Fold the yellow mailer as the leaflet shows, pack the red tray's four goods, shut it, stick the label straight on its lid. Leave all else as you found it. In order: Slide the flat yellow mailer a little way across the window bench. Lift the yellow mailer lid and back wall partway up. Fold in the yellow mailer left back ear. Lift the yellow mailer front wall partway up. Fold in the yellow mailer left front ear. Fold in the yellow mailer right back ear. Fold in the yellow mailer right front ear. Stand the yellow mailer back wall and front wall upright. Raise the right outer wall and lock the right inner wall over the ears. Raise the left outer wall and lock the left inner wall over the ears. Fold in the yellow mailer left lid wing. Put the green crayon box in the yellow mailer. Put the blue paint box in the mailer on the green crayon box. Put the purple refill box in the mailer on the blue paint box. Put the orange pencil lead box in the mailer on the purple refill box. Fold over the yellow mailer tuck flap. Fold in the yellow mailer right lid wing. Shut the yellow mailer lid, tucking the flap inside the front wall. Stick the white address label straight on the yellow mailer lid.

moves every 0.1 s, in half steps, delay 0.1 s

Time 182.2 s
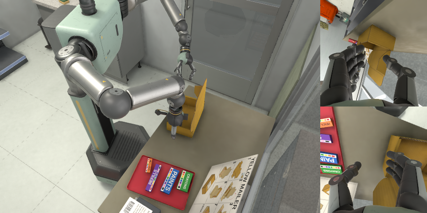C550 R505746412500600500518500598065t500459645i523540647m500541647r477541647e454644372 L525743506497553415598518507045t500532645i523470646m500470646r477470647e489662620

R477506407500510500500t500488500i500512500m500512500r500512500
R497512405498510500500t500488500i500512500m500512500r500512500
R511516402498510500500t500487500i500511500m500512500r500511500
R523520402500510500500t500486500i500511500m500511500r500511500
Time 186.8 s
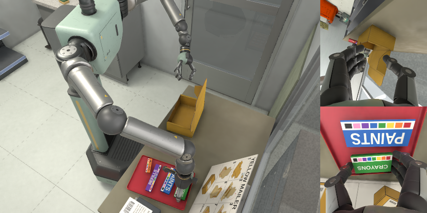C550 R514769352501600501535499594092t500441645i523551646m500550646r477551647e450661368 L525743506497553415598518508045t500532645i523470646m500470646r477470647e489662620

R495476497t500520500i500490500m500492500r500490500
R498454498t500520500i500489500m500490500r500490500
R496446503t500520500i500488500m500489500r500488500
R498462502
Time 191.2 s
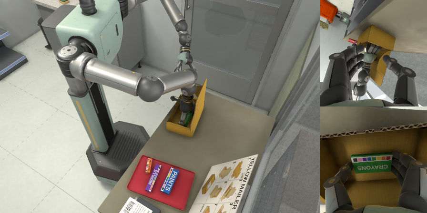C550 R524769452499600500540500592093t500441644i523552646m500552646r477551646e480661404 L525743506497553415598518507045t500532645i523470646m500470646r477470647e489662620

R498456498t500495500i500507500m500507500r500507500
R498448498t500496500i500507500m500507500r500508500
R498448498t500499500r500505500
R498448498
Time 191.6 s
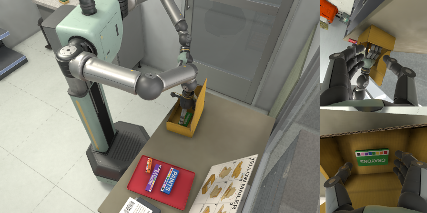C550 R524760452500600500540500592103t500437645i523558646m500558646r477558646e480657403 L525743506497553415598518507045t500532645i523470646m500470646r477470647e489662620

R498452498
R498470498t500501500
R496490499
hold
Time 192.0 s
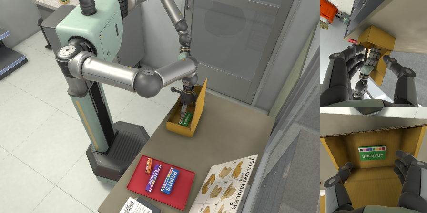C550 R524752452500600500540500592103t500439645i523559646m500559646r477559646e479652401 L525743506497553415598518507045t500532645i523470646m500470646r477470647e489662620

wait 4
R497498496
hold
hold
R498500498
hold
R489490484500492498500t500504500i500496500m500496500r500496500
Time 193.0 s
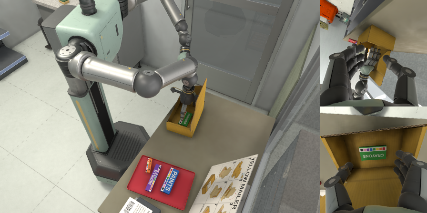C550 R524752451499600500540500592103t500439645i523559646m500559646r477559646e479652401 L525743506497553415598518507045t500532645i523470646m500470646r477470647e489662620

R475476458500476498500t500508500i500492500m500492500r500492500
R465470438500466500500t500511500i500489500m500489500r500490500
R462476432500464500500t500510500i500489500m500489500r500489500
R463486430500464500500t500508500i500489500m500489500r500489500
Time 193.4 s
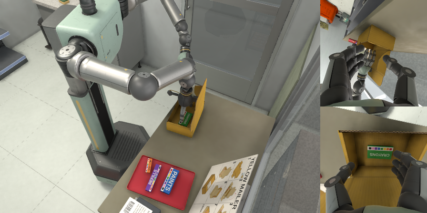C550 R520748444500600500525500597089t500445645i523552646m500552646r477552646e474648393 L526743506497553415598518507045t500532645i523470646m500470646r477470647e489662620

R463492426500462500500t500506500i500489500m500489500r500488500e457480447
R464496424500462500500t500506500i500495500m500495500r500495500e456482452
R465498426500464500500t500507500i500495500m500495500r500495500e454486454
R463498426500464500500t500509500i500496500e450490453
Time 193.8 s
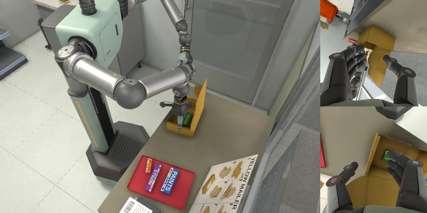C550 R512746428500600500497500600070t500453645i523540646m500540646r477540646e464644381 L526743506497553415598518507045t500532645i523470646m500470646r477470647e489662620

R463498426500464500500t500502500i500496500m500496500r500496500
R462498424500464500500t500513498i500490499m500490499r500490499
R462498424498464500500t500502500i500499500m500499500r500499500
R466502423498464500500t500506500i500499500m500499500r500499500
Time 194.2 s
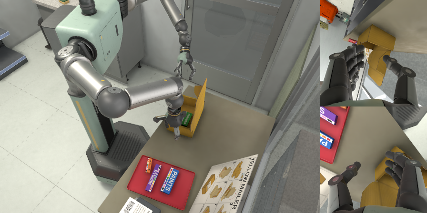C550 R504746412500600501470499595057t500460645i523535646m500535646r477535646e452642370 L525743506497553415598518507045t500532645i523470646m500470646r477470647e489662620

R474506424500462500500t500499501i500504501m500504501r500504501
R483510424500462500500e463498479
R490514422498464500500
R496516421498464498500t500499500r500501500
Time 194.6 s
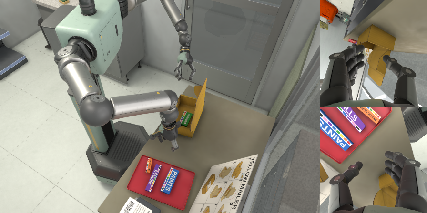C550 R499747395500600501444499583055t500463645i523535647m500536647r477536647e441642364 L525743506497553415598518508045t500532645i523470646m500470646r477470647e489662620

R498520421500462498500e474522485
R499520423500464500500e484526489
R498520421498464500500e486526491
R499520423498464498500e491522494
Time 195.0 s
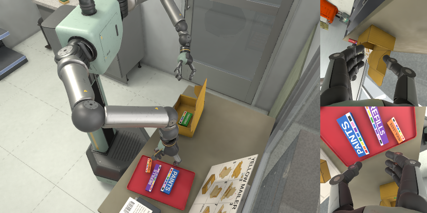C550 R498752377500600501423499564056t500462645i523536647m500536647r477536647e435646360 L525743506497553415598518508045t500532645i523470646m500470646r477470647e489662620

R498520421500464500500
R500514441500470500500
R499506474
hold
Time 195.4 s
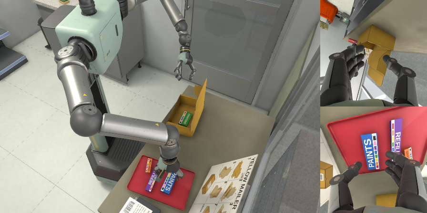C550 R499756361500600501410499543057t500462645i523536647m500536647r477536647e433649359 L525743506497553415598518508045t500532645i523470646m500470646r477470647e489662620

hold
hold
hold
hold
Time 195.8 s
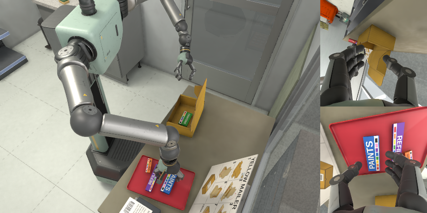C550 R499756360500600500409500542057t500462645i523536647m500536647r477536647e433649359 L525743506497553415598518507045t500532645i523470646m500470646r477470647e489662620

R499498504
R499498504
hold
hold
R500524502
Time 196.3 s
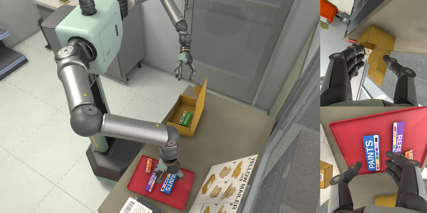C550 R499756361500600500409500542057t500462645i523536647m500536647r477536647e433649359 L525743506497553415598518508045t500532645i523470646m500470646r477470647e489662620

R502548502
R502552502
R500540502e511536502
R498532500
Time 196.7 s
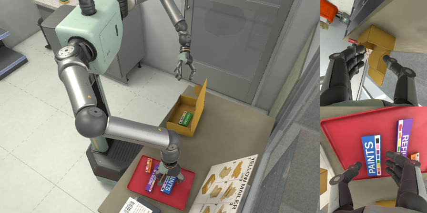C550 R499764361500600500409499542057t500462645i523536647m500536647r477536647e436653360 L525743506497553415598518508045t500532645i523470646m500470646r477470647e489662620

R496526501
R498514500
hold
hold
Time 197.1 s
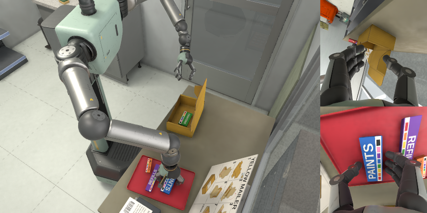C550 R499769361499600500409499542056t500462645i523536646m500536646r477536647e437657361 L525743506497553415598518507045t500532645i523470646m500470646r477470647e489662620

hold
R496504501t500502500i500498500m500498500r500498500
R496500501t500505500i500495500m500495500r500495500
hold
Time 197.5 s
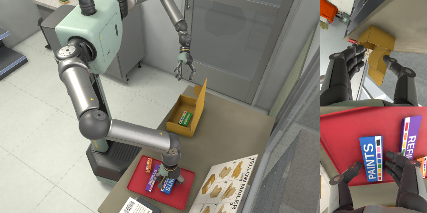C550 R500769361499600500409499542056t500462645i523536646m500536646r477536646e437657361 L525743506497553415598518508045t500532645i523470646m500470646r477470647e489662620

Rt500505500i500495500m500495500r500495500
Rt500505500i500495500m500495500r500495500
R498500500t500505500i500495500m500495500r500495500
Rt500505500i500495500m500495500r500495500
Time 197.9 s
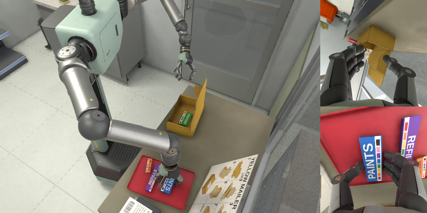C550 R499769361499600500409499542047t500467645i523532646m500531647r477531647e437657361 L525743506497553415598518508045t500532645i523470646m500470646r477470647e489662620

Rt500505500i500495500m500495500r500495500
Rt500499500i500495500m500499500r500501500
R498498500t500506498i500498499m500498499r500498499
R498486500t500513497i500496499m500495499r500495499
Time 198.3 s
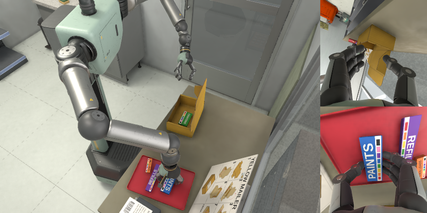C550 R499769361500600500409500542042t500469645i523528647m500528647r477528647e437657361 L525743506497553415598518508045t500532645i523470646m500470646r477470647e489662620

R498472500t500518495i500493498m500492498r500491498
R498454500
R498446500i500491498m500491498r500490498
R498462500
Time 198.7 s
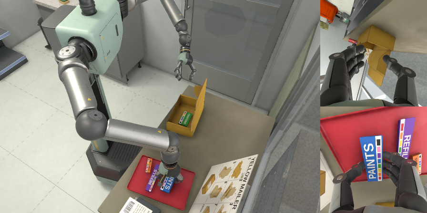C550 R499763361500600500409500542039t500472645i523528646m500528646r477528646e435655360 L526743506497553415598518508045t500532645i523470646m500470646r477470647e489662620

R498486502
hold
hold
R497468535
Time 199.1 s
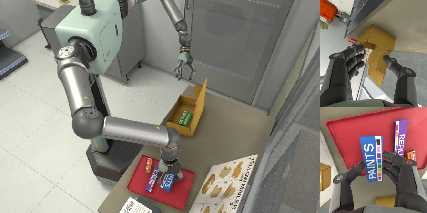C550 R499759361500600500409500542039t500471645i523528646m500528646r477528646e434653359 L525743506497553415598518508045t500532645i523470646m500470646r477470647e489662620

R494440573
R494440591
R493454599e516476509
R497472605500498500500
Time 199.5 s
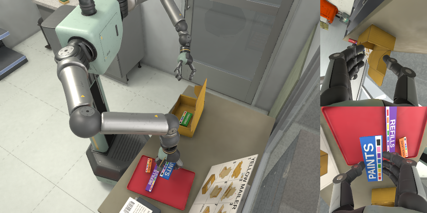C550 R499750374500600500409500542039t500471645i523528646m500528646r477528646e433649359 L525743506497553415598518507045t500532645i523470646m500470646r477470647e489662620

R501482608
R508490609
R518494609
R530498606e577496546
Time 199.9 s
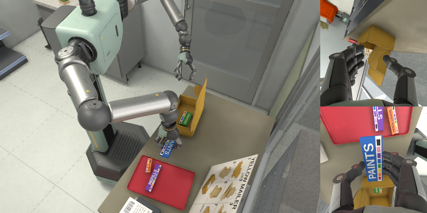C550 R500745397500600499409500541039t500471645i523528646m500528646r477528646e441647363 L525743506497553415598518508045t500532645i523470646m500470646r477470647e489662620

R539498604502498500500e580496555
R543502602e580500563
R544502599
R544500599e575498579
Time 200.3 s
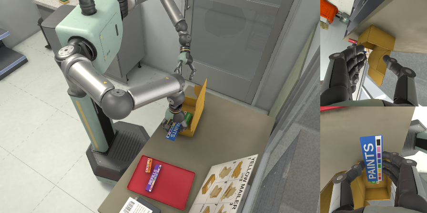C550 R508746420500600500408500540039t500471645i523528646m500528646r477528646e458646375 L525743506497553415598518508045t500532645i523470646m500470646r477470647e489662620

R542502600e570488586
R541506594e562496585
R538512586502498500500
R527528564
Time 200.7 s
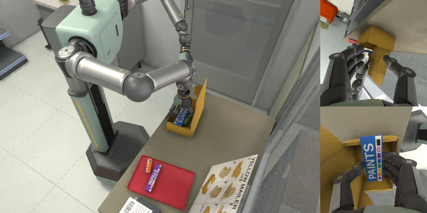C550 R519747442500600499409500540039t500471645i523528646m500528646r477528646e473645393 L525743506497553415598518507045t500532645i523470646m500470646r477470647e489662620

R516548540
R507562517
R500566502
R496556499
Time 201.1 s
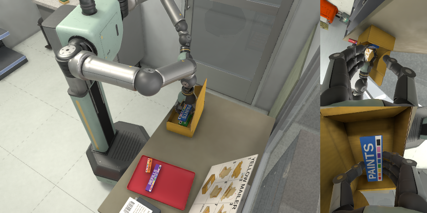C550 R524757452500600500408500540039t500471645i523528646m500528646r477528646e480652403 L526743506497553415598518508045t500532645i523470646m500470646r477470647e489662620

R496538499
R498516498
R498502498
hold
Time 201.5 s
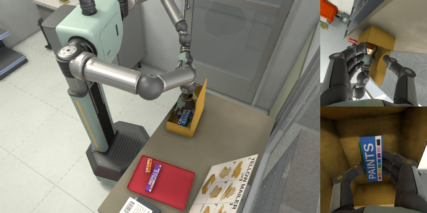C550 R523766452500600500408500539039t500471645i523528646m500528646r477528646e480658404 L526743506497553415598518507045t500532645i523470646m500470646r477470647e489662620

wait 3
R497498496
hold
R495498497
hold
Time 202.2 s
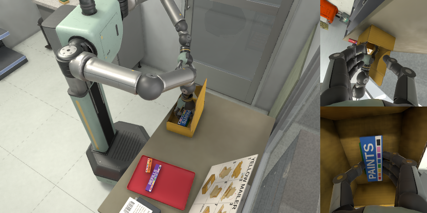C550 R523766452500600500408500539039t500471645i523528646m500528646r477528646e480658404 L526743506497553415598518508045t500532645i523470646m500470646r477470647e489662620

hold
R498496498t500512497i500493499m500493499r500493499
R498494498t500504500i500498500m500498500r500498500
Rt500499500i500501500m500501500r500501500
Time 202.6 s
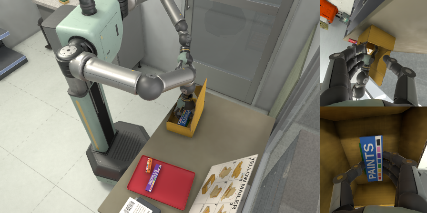C550 R523766452500600500408500539039t500471645i523528647m500528647r477528647e480658404 L526743506497553415598518507045t500532645i523470646m500470646r477470647e489662620

R498496498
Ri500501500m500501500r500501500
R498492498t500500499i500501500m500501500
R498470498t500498500i500503500m500503500r500503500
R498446498t500494500i500505500m500505500r500505500
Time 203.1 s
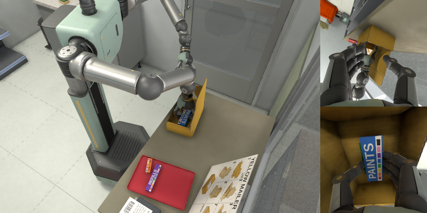C550 R523765452500600500408500539043t500469645i523530647m500530647r477530647e480657403 L526743506497553415598518507045t500532645i523470646m500470646r477470647e489662620

R495436495i500504500m500504500
R489438486t500496500
R478444462r500501500
R465454436
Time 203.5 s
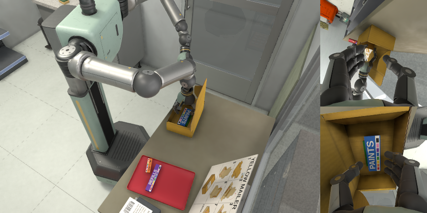C550 R522752451500600500408500539052t500464645i523534647m500534647r477534647e478650400 L525743506497553415598518507045t500532645i523470646m500470646r477470647e489662620

R456472415
R455488407500498500500
R454496405
R454498405
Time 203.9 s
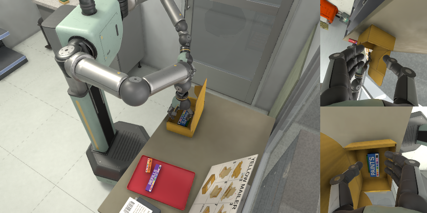C550 R514746434500600500408500539053t500464645i523534647m500534647r477534647e467646384 L525743506497553415598518507045t500532645i523470646m500470646r477470647e489662620

R457498407
R457498407498498500500
R454500405e436494454
R454502405
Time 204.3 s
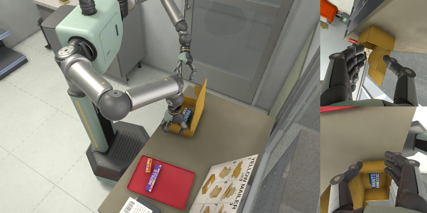C550 R505746413500600500408500538053t500464645i523534647m500534647r477534647e452645370 L525743506497553415598518508045t500532645i523470646m500470646r477470647e489662620

R453508407
R453514407500498500500
R453518409
R453520409
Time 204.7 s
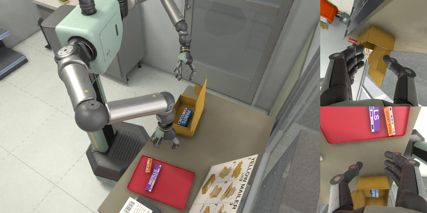C550 R495748393500600500407500537053t500464645i523534647m500534647r477534647e435646360 L525743506497553415598518508045t500532645i523470646m500470646r477470647e489662620

R452522412e441510481
R452524412498498500500e448508486
R453522409
R455520419
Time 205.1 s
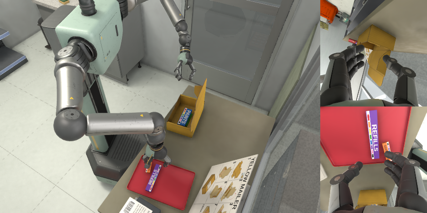C550 R484753373500600500407500536053t500464645i523534647m500534647r477534647e420649355 L525743506497553415598518508045t500532645i523470646m500470646r477470647e489662620

R470514451
hold
hold
hold
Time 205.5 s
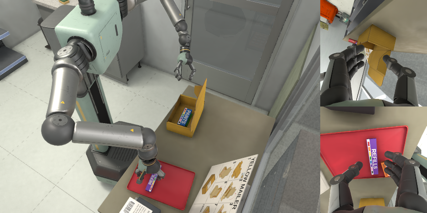C550 R478756361500600501407500536053t500464645i523534647m500534647r477534647e413651354 L525743506497553415598518508045t500532645i523470646m500470646r477470647e489662620

hold
R498498500
R498498500
R498498502
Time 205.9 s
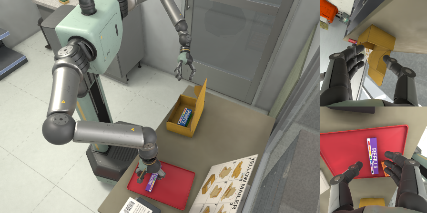C550 R478756362500600500407500536053t500464645i523534647m500534647r477534647e413651354 L525743506497553415598518507045t500532645i523470646m500470646r477470647e489662620

hold
hold
hold
R498512498t500503500i500496500m500496500r500496500
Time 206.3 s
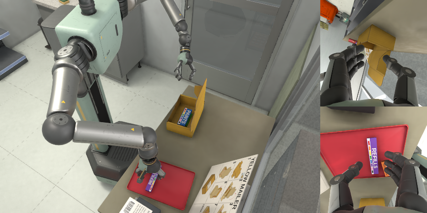C550 R478756362500600500407500536053t500464645i523534647m500534647r477534647e413651354 L525743506497553415598518508045t500532645i523470646m500470646r477470647e489662620

R497526495t500505500i500495500m500495500r500495500e508518500
R496530493i500495500m500495500r500495500e509522502
R495530493t500505500i500496500m500496500r500496500
R497530495500498500500t500508499i500496499m500496499r500496499
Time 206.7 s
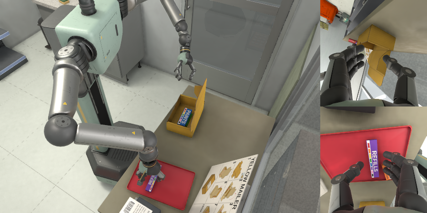C550 R478761361500600500407500536045t500467645i523530647m500530647r477530647e414654354 L525743506497553415598518508045t500532645i523470646m500470646r477470647e489662620

R498530498t500501500i500499500m500499500r500499500
R498530500t500501500
R498528500t500499500
R496516501
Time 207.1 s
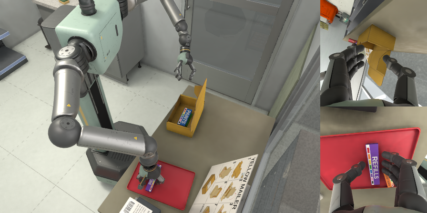C550 R478768360500600500406500535039t500471645i523528647m500528647r477528647e416656354 L525743506497553415598518508045t500532645i523470646m500470646r477470647e489662620

hold
hold
hold
R498502500t500503500i500497500m500497500r500497500
R498498500t500504500i500495500m500495500r500495500
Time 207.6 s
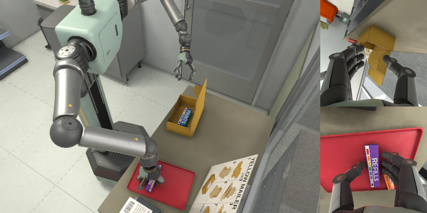C550 R478769360499600500406499535039t500471644i523528646m500528646r477528646e417657354 L525743506497553415598518508045t500532645i523470646m500470646r477470647e489662620

hold
Rt500504500i500496500m500496500r500495500
Rt500504500i500496500m500496500r500496500
Rt500504500i500496500m500496500r500496500
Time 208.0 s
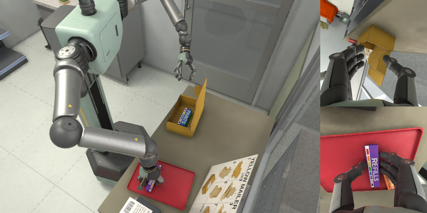C550 R478769360500600500406499535031t500474644i523523646m500523646r477523646e416657354 L525743506497553415598518508045t500532645i523470646m500470646r477470647e489662620

Rt500504500i500496500m500496500r500496500
Rt500499500i500496500m500496500r500495500
Rt500502500i500499500m500499500r500499500
R498496500t500509497i500497499m500497499r500497499
R498486500t500516495i500495498m500495498r500495498
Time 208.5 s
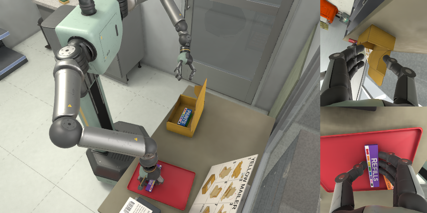C550 R478769360500600500406500535026t500475645i523519647m500519647r477519647e416657354 L525743506497553415598518508045t500532645i523470646m500470646r477470647e489662620

R500472500t500516494i500493497m500493497r500493497
R498454502t500516494i500492497m500492497r500491497
R496448503t500515495
R498464500
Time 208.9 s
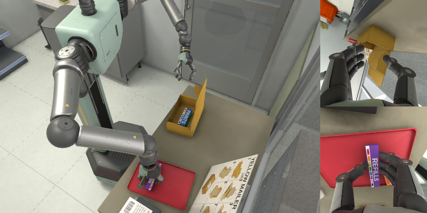C550 R478763360500600500406500535023t500479644i523519646m500519646r477519646e414655354 L525743506497553415598518508045t500532645i523470646m500470646r477470647e489662620

Ri500492498m500492498
hold
hold
hold
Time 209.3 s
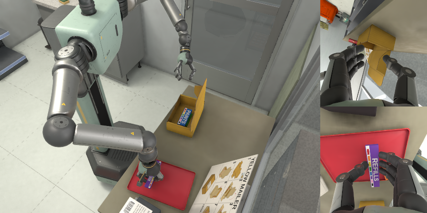C550 R478759360500600500406500535023t500479644i523520646m500519646r477519646e412654354 L525743506497553415598518508045t500532645i523470646m500470646r477470647e489662620

hold
R515470534
R531442565500502500500e536474507
R541442582
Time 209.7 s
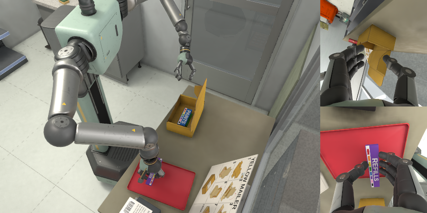C550 R480755365500600500407500536023t500479644i523520646m500519646r477519646e413653354 L525743506497553415598518508045t500532645i523470646m500470646r477470647e489662620

R542458587
R543472593500502500500
R546482597
R546488599e584486532
